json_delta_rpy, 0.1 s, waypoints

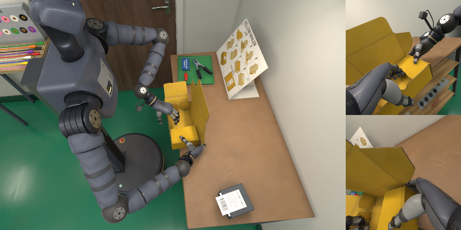R 464 -146 915, -14 90 -40, 93 -2 -38, 96, tips 20 -14 122, 21 106 124, 4 106 125, -12 107 122, -28 105 102. L 350 -49 946, 12 -32 -94, -94 27 -21, 71, tips 16 -5 126, 21 -91 125, 4 -92 125, -12 -91 121, -27 -91 109. Base. Camera 360 -575 1901, 2 51 -86, 99 -10 -4

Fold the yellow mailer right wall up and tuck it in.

{"right": {"position": {"x": 1.2, "y": -1.4, "z": -2.7}, "rotation": {"roll": -0.3, "pitch": -0.1, "yaw": 0.0}, "grip": 0.94, "thumb": {"thumb_x": -7.7, "thumb_y": 6.5, "thumb_z": 1.0}, "index": {"index_x": 0.9, "index_y": 0.3, "index_z": 0.4}, "middle": {"middle_x": 0.0, "middle_y": -0.7, "middle_z": 0.0}, "ring": {"ring_x": 0.1, "ring_y": -0.2, "ring_z": 0.1}, "little": {"little_x": -0.6, "little_y": 0.7, "little_z": -0.6}}, "left": {"position": {"x": 16.6, "y": -25.9, "z": 1.9}, "rotation": {"roll": 0.0, "pitch": 0.0, "yaw": 4.0}, "grip": 0.71, "thumb": {"thumb_x": -1.0, "thumb_y": -1.0, "thumb_z": -2.0}, "index": {"index_x": 0.0, "index_y": 3.8, "index_z": 0.0}, "middle": {"middle_x": 0.0, "middle_y": 3.8, "middle_z": -0.3}, "ring": {"ring_x": 0.0, "ring_y": 2.7, "ring_z": 0.0}, "little": {"little_x": 0.1, "little_y": 0.8, "little_z": 0.4}}, "base": {"forward": -0.9, "left": 0.0, "turn_left": 0.0}}
